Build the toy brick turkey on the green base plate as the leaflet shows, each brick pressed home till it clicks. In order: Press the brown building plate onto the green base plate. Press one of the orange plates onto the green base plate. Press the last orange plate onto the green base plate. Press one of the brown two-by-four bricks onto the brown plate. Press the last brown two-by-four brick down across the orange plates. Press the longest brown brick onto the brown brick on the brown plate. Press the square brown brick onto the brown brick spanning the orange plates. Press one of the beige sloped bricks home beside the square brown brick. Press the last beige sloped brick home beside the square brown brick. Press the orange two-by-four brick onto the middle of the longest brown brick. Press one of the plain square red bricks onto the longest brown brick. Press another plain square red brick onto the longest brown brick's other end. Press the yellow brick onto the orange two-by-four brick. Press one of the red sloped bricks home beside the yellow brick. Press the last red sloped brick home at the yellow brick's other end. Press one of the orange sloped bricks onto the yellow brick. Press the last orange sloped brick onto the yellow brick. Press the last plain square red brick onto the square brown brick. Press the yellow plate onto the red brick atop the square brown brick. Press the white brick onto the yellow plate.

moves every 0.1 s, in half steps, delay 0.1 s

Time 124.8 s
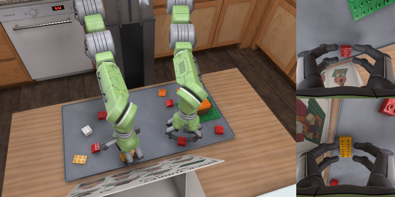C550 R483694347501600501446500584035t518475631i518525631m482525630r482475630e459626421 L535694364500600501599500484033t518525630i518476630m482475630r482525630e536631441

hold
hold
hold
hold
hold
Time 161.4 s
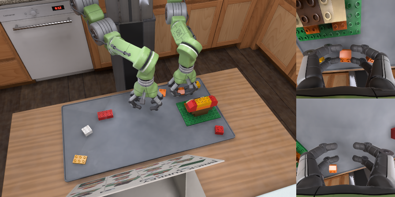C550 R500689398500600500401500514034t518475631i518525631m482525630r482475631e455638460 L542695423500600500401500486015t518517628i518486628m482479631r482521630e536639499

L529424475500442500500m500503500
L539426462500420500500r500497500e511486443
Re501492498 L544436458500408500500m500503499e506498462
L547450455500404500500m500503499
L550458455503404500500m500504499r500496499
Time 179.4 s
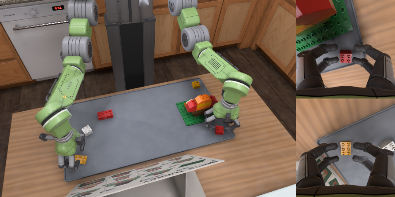C550 R435694344500600500511500599034t518475631i518525631m482525631r482475631e437631421 L576698379500600500599500487033t518525630i518475631m482475631r482525631e552641452

hold
L499500502t500497500i500503500m500503500r500497500
L500502500t500495500i500505500m500505500r500495500
Lt500495500i500505500m500505500r500495500
L500498503i500504500m500504500r500496500
Lt500500499i500504498m500505498r500495498
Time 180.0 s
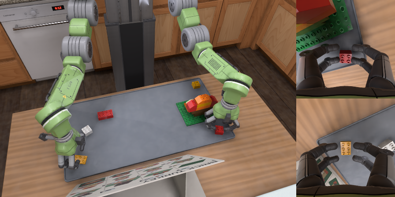C550 R435694344500600500511500599034t518475631i518525631m482525631r482475631e437631421 L576699378500600500599500487025t518520630i518479631m482478631r482522631e552641452

Lm500505497
Lt500499499i500504498m500506497r500494497
hold
L500492503t500498499m500507497r500493497
L500482503t500498499i500502499m500508497
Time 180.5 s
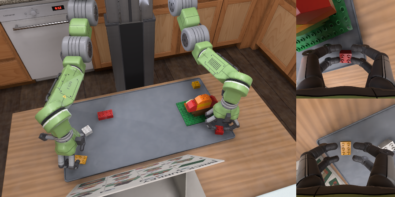C550 R435694344500600500511500599034t518475631i518525631m482525631r482475631e437631421 L576698378500600500599500487018t518519629i518484628m482479630r482521630e552641452

L500464503t500498499i500503499r500492497
L500446503i500503499m500509496r500491496
L500424503t500502502i500496503m500502500r500498500
L498410503
L496402505t500502502m500503500r500497500
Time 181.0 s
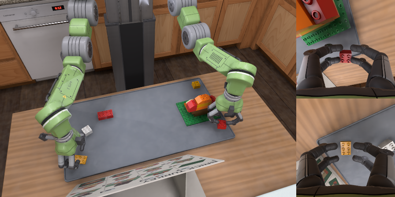C550 R435694344500600500511500599034t518475631i518525631m482525631r482475631e437631421 L576685379500600500599500487017t518518629i518485629m482479631r482521631e552638452

L493402512500498500500
Re501500496 L479410534502488501500i500499500e489450517
L461424561502478501500i500499500m500504499r500496499
L446448587502470501500
L437472603503464500500
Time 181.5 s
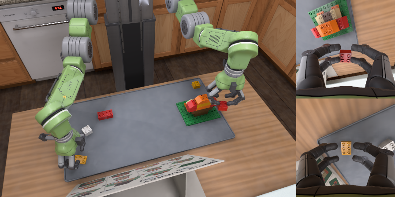C550 R435694343500600500511500599034t518475631i518525631m482525631r482475631e437631421 L571664387500600499600500497022t518519631i518482631m482480632r482520632e550627456

L432490609503462500500m500504498
Re501500496 L435506604503464502500m500505498r500495498e462490602
L449534579503472502500
L468558551503482502500m500505497r500495497
L486578525504490501500r500494497e492548524
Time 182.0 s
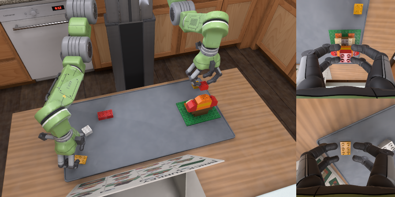C550 R435694344500600500511500599034t518475631i518525631m482525631r482475631e437632421 L556665410501600498597500526022t518519631i518481631m482480632r482520632e541628480

Re501504498 L497578508m500506497e497538513
R502500501e501500498 L499564502m500506497r500494497e498528506
Re500482497 L500542503
L499520504m500507497r500493497
Lr500493496
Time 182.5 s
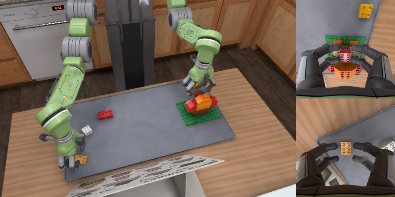C550 R435694343500600500511500599034t518475631i518525631m482525631r482475631e437631421 L555681412500600501596500529022t518519631i518481631m482480631r482520631e539638485

Lm500507496
Lm500508496
Lr500492496
hold
hold
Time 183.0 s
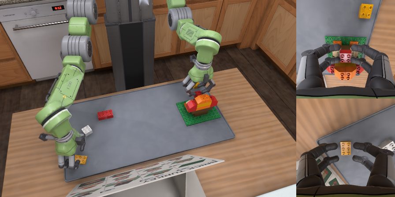C550 R435694344500600500511500599034t518475631i518525631m482525631r482475631e437631421 L555681412500600500596500529022t518519631i518481631m482480631r482521631e539638485

L502500504m500509496r500491496
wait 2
Lm500510495r500490495
L500498500
L502500497
L503506490
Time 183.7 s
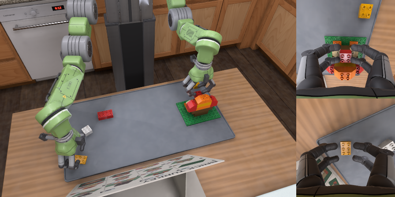C550 R435694344500600500511500599034t518475631i518525631m482525631r482475631e437631421 L555681412500600500596500528022t518519631i518481631m482480631r482521631e539638485

L503510490m500511495r500489495
L502510494
L501508498
L502508501m500511494
L502506501m500512494r500488494
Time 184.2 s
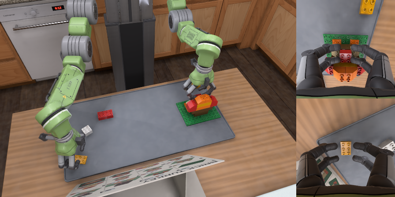C550 R435694344500600500511500599034t518475631i518525631m482525631r482475631e437631421 L555684409500600500596500528022t518519631i518481631m482480631r482520631e540639483

hold
L500502503
Lr500487494
Lm500513494
R500500503t500501500i500499500m500499500r500501500 L500508503
R500504503t500504499i500494498m500494498r500506498 L500518503r500486494
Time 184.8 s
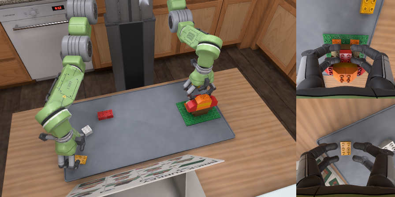C550 R435694344500600500511500599034t518475631i518525631m482525631r482475631e437631421 L555684409500600500596500528022t518519631i518481631m482480631r482521631e540639483

R500514503t500503500i500498500m500498500r500502500 L500524503
R502526501t500503499i500496498m500496498r500504498 L500528503m500514494r500486494
R502530501t500506497i500491496m500491496r500509496 L500528503r500485494
R503524500t500499500i500499500m500499500r500501500
Rt500502499i500495499m500495499r500505499 L500518503m500515496
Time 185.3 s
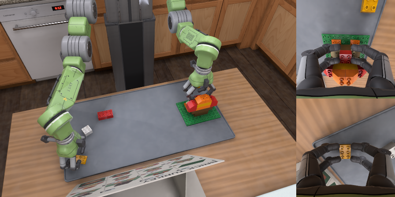C550 R435699344500600500511500599020t518481628i518517628m482517628r482483628e437631420 L555686409501600498596500529022t518519631i518481631m482479628r482521629e540641483

R502504497t500497502i500505503m500505503r500495503 L502506504m500515497r500484496
L502500504r500483496
R502498501 Lm500516497r500483496
Lr500483495
hold
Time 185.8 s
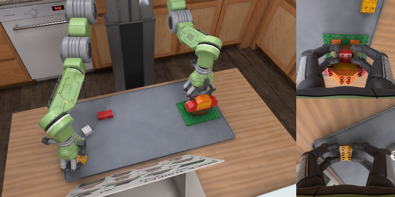C550 R435700344500600500511500599026t518479630i518521631m482521630r482479630e437632420 L556685409501600499596500528022t518519631i518481631m482479631r482520631e540640483

Lm500517494r500483493
R500500503t500507500i500495500m500495500r500505500 L500506503t500506500i500494500m500510495r500489494
R500502503 Lt500512501i500488500m500503495r500496495
Ri500495500m500495500r500505500 Lm500501495r500498495
Rt500498500i500499500m500499500r500501500 Lm500499496r500500496
Rt500501498i500494497m500494497r500506497 Lm500498498r500502498
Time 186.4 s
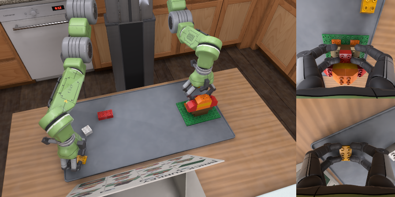C550 R435701344500600500511500599016t518485630i518517631m482517631r482483630e437632421 L556686409500600500596500528041t518529631i518472631m482479629r482521629e540640483

Rt500506496i500488493m500488493r500512493 Lm500497500r500504500
Rt500511494i500483490m500482490r500517490 Lt500499499m500494502r500507502
Rt500508496i500489494m500483491 Lt500499499m500493503r500508503
Rt500502499i500497499m500485492r500514492
Rt500494505i500510507m500498501r500503501 Lm500496502
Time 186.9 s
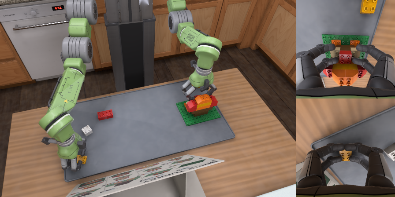C550 R435701344500600500511500599000t518491626i518504624m482516630r482483630e437632421 L556686409500600500596500528045t518531631i518469631m482473629r482527629e540640483

Lm500498501
R500494503m500497500 L500492503i500502499m500501500r500499500
R500488503r500503500 L500478503t500499500i500502500m500501500r500499500
R502474504r500504499 L499464502
R506458505m500496498r500504498 L500452503t500499500
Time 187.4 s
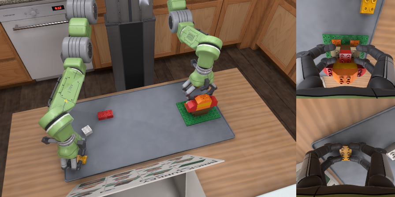C550 R435700344500600500511500599012t518486631i518514630m482516632r482484632e437632421 L555684409500600500596500529044t518530631i518470630m482471631r482529630e540640483

R527450518500508500500 L515450507
R559452535500518500500r500505497 L542452514
R588462552500524500500m500495497 L573464523
R608468563502528501500 L598480530
R615474568502532501500r500505497 L613500534
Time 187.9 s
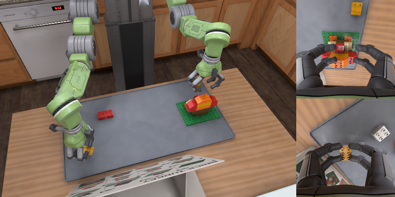C550 R445689350500600499521501598013t518485631i518514631m482516632r482484632e442634427 L563673411500600500596500528042t518529631i518471631m482471631r482529630e542633482

R617476567503534500500m500494497r500506497 L616512533
R616476566501532498500r500506496 L611530532
R614476565501532498500 L602544531
R615478568503534500500m500493496r500507496 L597556529
R615476568503534500500r500507496 L588558527
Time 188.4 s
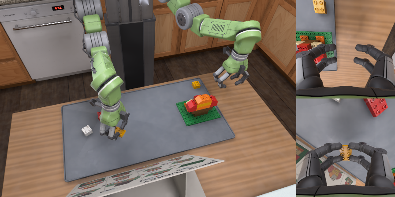C550 R475683366500600499547501588013t518485631i518514631m482516632r482484631e453639438 L591678419499600500596501528042t518529631i518471631m482471631r482529630e550634481

R615474568501532498500 L573550523
R615476568501532498500m500492496r500508496 L551536516
R612476568501532498500 L530520510
R612474568501532498500m500492495r500509495
R610476567501532498500
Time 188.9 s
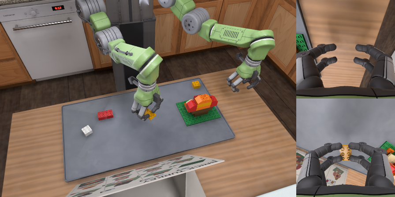C550 R504677383499600499570501571013t518485631i518514631m482516631r482484631e464638445 L608689424499600500596500528042t518529631i518471631m482471631r482529630e556638480

R611476565501532498500m500491495 L497498500
R611476565501532498500
R613478566501532498500m500490495r500510495
R612484568501532498500
R612492568501532498500
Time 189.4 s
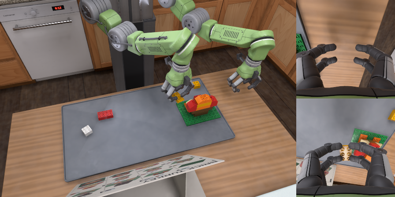C550 R533671399499600500588501548013t518485631i518514631m482516631r482484631e479635447 L609689424500600500596500528042t518529631i518471631m482471631r482529630e556638480

R595508557500528497500m500489494
R567530541500520497500r500511494
R535542524500512497500
R510540510m500488494
R499528502r500512494
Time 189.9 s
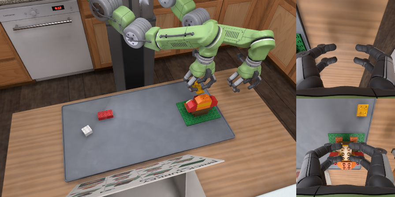C550 R555675412499600500596501528013t518485631i518514631m482516631r482484631e492634450 L609689424500600500596500528042t518529631i518471631m482471631r482529630e556638480

R494514501
hold
Rm500487493r500512493
Rr500513493
Rm500486493
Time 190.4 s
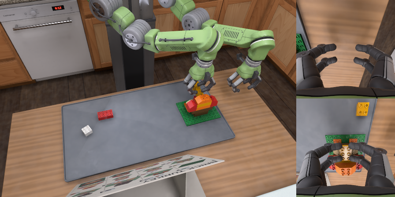C550 R555679412500600500596500528013t518485631i518514631m482516631r482484631e491636451 L608689424500600500596500528042t518529631i518471631m482471631r482529630e556638480

hold
R493500500r500514493 L494498501
hold
Rm500485492r500514492
hold
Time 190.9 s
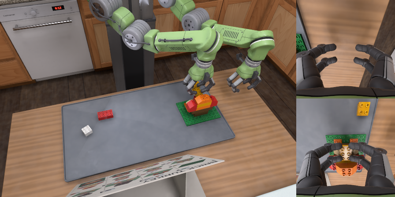C550 R555679412500600500596500528013t518485631i518514631m482516631r482484631e491636451 L608689424500600500596500529042t518529631i518471631m482471631r482529630e556638480

Rr500515492
hold
R499502494m500484491r500515491
R501506488
R500508490r500516491
R499508494m500483491
R498508499
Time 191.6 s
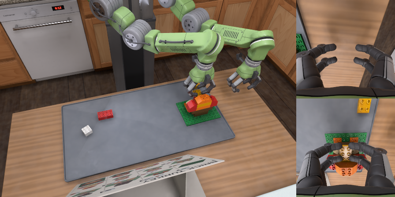C550 R555681410500600500596500528013t518485631i518514631m482516631r482484631e491635450 L608689424500600500596500528042t518529631i518471631m482471631r482529630e556638480

R499508502m500483490r500517490
hold
Rm500482490
hold
Rr500518490
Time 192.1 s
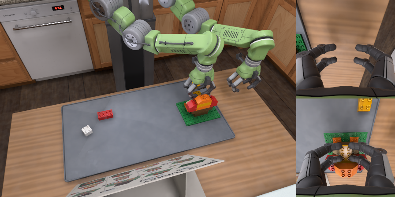C550 R555682409500600500596500528013t518485631i518514631m482516631r482484631e491635450 L608689424500600500596500528042t518529631i518471631m482471631r482529630e556638480

R496504502m500482489
R496512502r500518489
R498520503m500481489r500519489
R496526502m500481489
R496528502
hold
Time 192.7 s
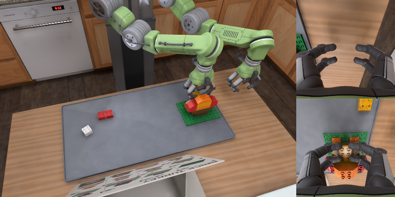C550 R556683409501600499596500528013t518485631i518514631m482516630r482483630e491636450 L608689424500600500596500528042t518529631i518471631m482471631r482529630e556638480

Rr500521490
R495510504t500501499i500497499m500492497r500508497
R495500504t500503498i500494497m500493498r500507498
R496498502t500505497i500493496r500508497
Rt500504498i500495497r500507497
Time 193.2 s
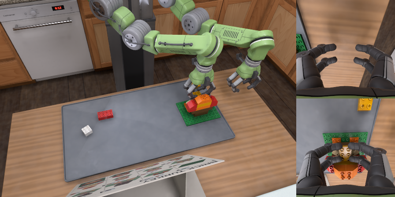C550 R556684409500600499596500528009t518487630i518512630m482516629r482483630e491636450 L608689424500600500596500528042t518529631i518471631m482471631r482529630e556638480

R495500504t500497502i500505502m500499501r500503501
Rr500504501
Rt500493502i500509503m500501501r500501501
Rt500490501i500511501m500508500r500494500
Rt500489501i500512501m500512500r500489500
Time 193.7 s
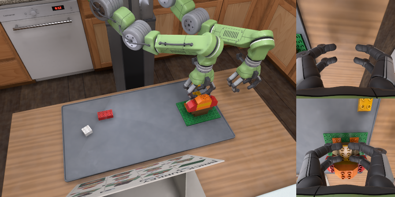C550 R555683409500600500596500528013t518485631i518514630m482516631r482484631e491636450 L608689424500600500596500528042t518529631i518471631m482471631r482529630e556638480

Rt500492500m500513500r500488500
Rr500489500
Rm500501500r500497500
Rm500498500r500501500
Rm500497500r500503500
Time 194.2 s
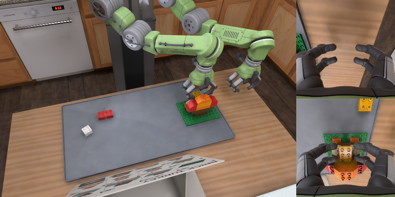C550 R555684410500600500596500528035t518474631i518526631m482529631r482471630e491636450 L608689424500600500596500528042t518529631i518471631m482471631r482529630e556638480

R497498500
hold
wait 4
R498488503i500498499m500498499r500502499
R496474502t500502499i500495498m500495498r500505498
R493460500500502500500t500500499i500498500m500499500r500501500
